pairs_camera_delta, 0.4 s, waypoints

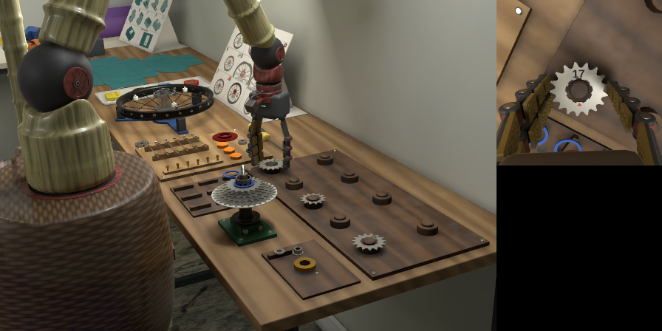R 60 -16 1722, 5 92 38, 85 16 -50, 71. Camera 1487, -6 -92 -38

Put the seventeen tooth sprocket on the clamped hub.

position x=-32 y=-37 z=-148 rotation rx=+0.8 ry=+14.1 rz=+5.6 grip=-6
